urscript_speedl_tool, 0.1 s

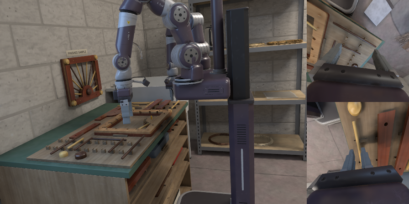R 105 362 1603, 0 100 -2, -94 1 33, 21. L -131 275 968, -1 100 0, 0 0 -100, 94. Base. Camera 435, -2 22 97, 99 10 0

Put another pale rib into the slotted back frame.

speedl(in_tool([0.000, 0.000, 0.000, 0.00, 0.00, 0.00]), a=5) # right
rq_move(197) # right
speedl(in_tool([0.000, 0.000, 0.000, 0.00, 0.00, 0.00]), a=5) # left
rq_move(0) # left
set_base([0.000, 0.000, 0.00])
